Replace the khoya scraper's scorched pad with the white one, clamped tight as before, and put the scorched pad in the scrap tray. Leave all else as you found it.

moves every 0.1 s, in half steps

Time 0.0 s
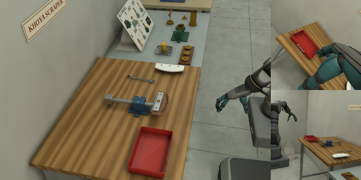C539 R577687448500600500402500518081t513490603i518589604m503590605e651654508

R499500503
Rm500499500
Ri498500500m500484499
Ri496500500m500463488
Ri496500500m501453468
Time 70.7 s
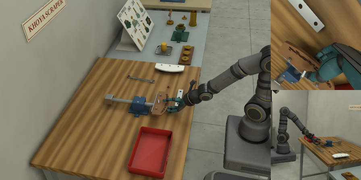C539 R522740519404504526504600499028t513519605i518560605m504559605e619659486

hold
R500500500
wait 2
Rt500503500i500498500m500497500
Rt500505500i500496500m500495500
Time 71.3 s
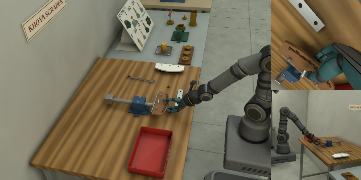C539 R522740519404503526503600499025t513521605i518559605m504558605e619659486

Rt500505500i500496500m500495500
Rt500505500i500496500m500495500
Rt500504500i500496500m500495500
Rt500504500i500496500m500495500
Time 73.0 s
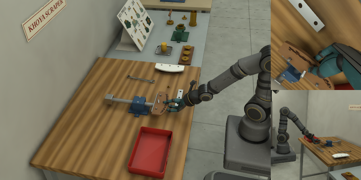C539 R522740519404503526503600499002t512532604i518546605m501546606e619659486

R499494503
R499490503
R498486501
R500486500
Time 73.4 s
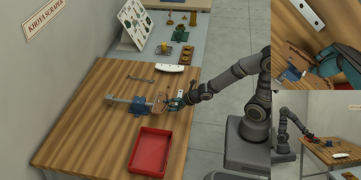C539 R522739519404503526503600499002t513532604i518546605m501546605e620659486

R498486501
R498486501
R498486501
R500486500
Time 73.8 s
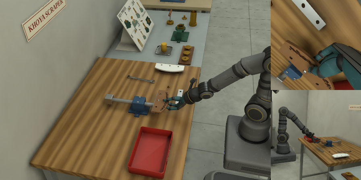C539 R521737519404503526503600499002t513532604i518546605m501546605e622659485

R501486502
R499486503
R499484503i498480489m504487493
R498486501
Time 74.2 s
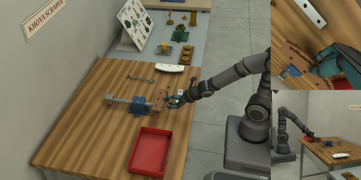C539 R522735519404503526503600499002t513532604i518546605m500545605e624659485

R500486500
R498486501
R499488503
hold
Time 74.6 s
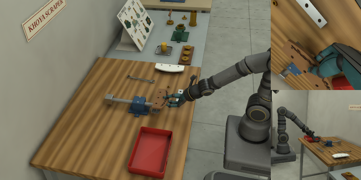C539 R522732519404503526503600499002t513531604i517546605m501545605e626659486

hold
hold
hold
R491488471t503532482
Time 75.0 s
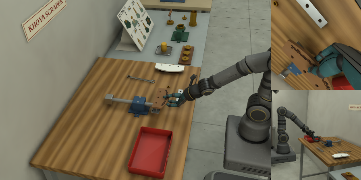C539 R522732519404503526503600499002t513531604i517546605m501545605e626659486

R481476437
R469466400501500497500
R462468379499500494500
R454476365495500482500
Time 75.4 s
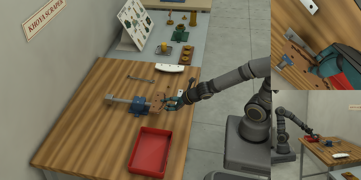C539 R518728508404504527504600499001t513532604i517546605m501545605e627660477

R449484361491500468500t502531483e450496521
R446490359488498454500
R443488362485498449500
R443494367485498449500e331534620
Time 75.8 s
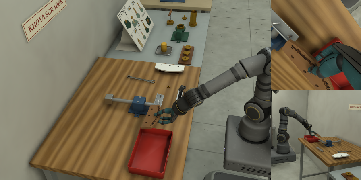C539 R509726484407524526524597494001t513532604i517546605m501545605e614659487

R444506376487500452500e323560577
R453530391492500461500
R464542412493500472500
R479532447497500486500
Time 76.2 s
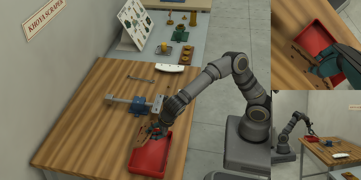C539 R500730461418552523550585486001t513532604i517546605m501545605e586670496

R492514477
R498502497t501531483
hold
hold
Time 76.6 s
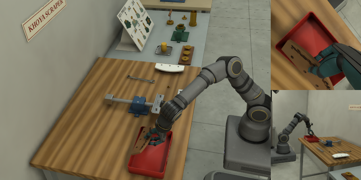C539 R498732458419554523552584486002t513532604i517546605m501545605e583672495

R494516501495500487500
R489534501492500474500
R487552501490500466500
R489552501492500470500
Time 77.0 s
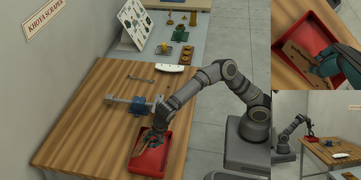C539 R497738457426564520562577483002t512532604i517546605m501545605e577677495

R497544502494500481500
R499534503
R501520502
hold
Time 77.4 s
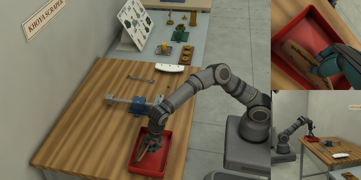C539 R497745457432571519568571481002t512532604i517546605m501545605e573681495

hold
hold
R501496502500500500500
hold
R501498502t500517493i500489495m503492496
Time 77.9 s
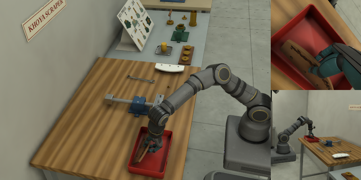C539 R497745457432571519568571481002t512532604i517546605m501545606e573681495

Rt499500500i500499500m500499500
Rt500499500i500501500m499501500
Rt500499500i500502500m499502500
Rt500499499i500502499m500502499
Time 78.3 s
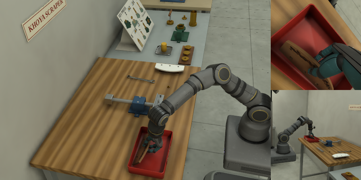C539 R497745457432571519568571481007t511529605i517549605m500548606e573681495

Rt500498499i500502499m500502499
Rt501493500i500509500m500510499
Rt501491500i500513500m502512499
Ri500513500m502512499
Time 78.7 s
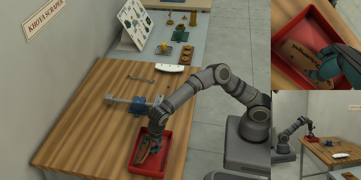C539 R497745457432571519568571481025t512522604i517560605m501559605e573681495

Ri500509500m504507499
Rt500499500i501502500
Ri501497500m503500499
Ri500495500m502498500
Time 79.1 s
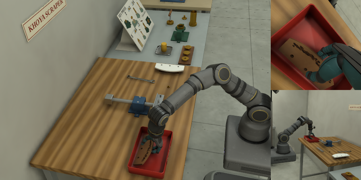C539 R497745457432571519568571481031t512520604i518563605m505564604e573681495

Rm501497500
Ri500497500m499496501
Ri500497500m498496501
hold
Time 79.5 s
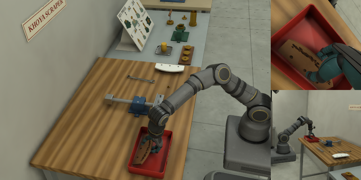C539 R497745457432571519568571481028t512520604i518560605m504560605e573681495

hold
hold
hold
R501496502m500498499
R503494501
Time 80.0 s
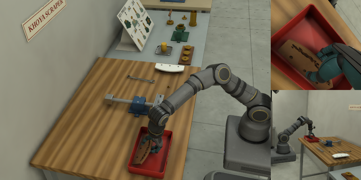C539 R497745457432571519568571481027t512520604i518559605m504559605e573681495

R509488500m500498500
R519482496i500501500
R527470494
R531460494
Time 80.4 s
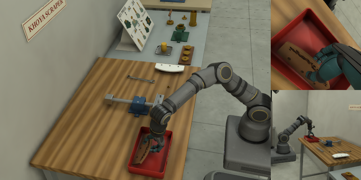C539 R499742457432571519568571481027t512520604i518560605m504558606e575679496

R531448494i500499500
R531436494m500500499
R525440495m500501500
R515460498i500499500
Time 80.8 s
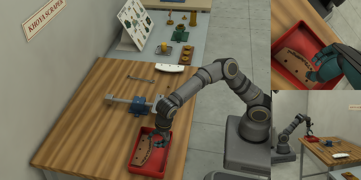C539 R505732455432571519568571481026t512520604i518559605m504558605e580674495

hold
hold
hold
R504474528500510500500t500497500i500503500m500504500
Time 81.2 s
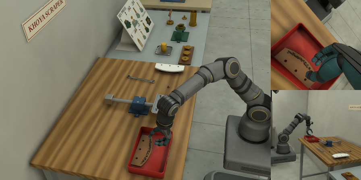C539 R505730455432571519568571481026t512520604i518559605m504559605e581674495

R510448559499522503500t500491500i500509500m500509500
R515432595497544506500t500486500i500514500m500514500
R520438617496562509500t500483500i500517500m500516500
R522458632495584512500t500482500i500517500m500517500
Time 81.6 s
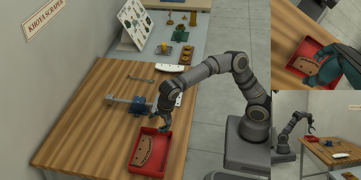C539 R508721469435569532560572466053t512507604i518573605m504572606e589669498

R521476640493600513500t501486500m500514500
R519492641491612517500i500507500
R517498635490616519500
R514500627491618521500t500499500
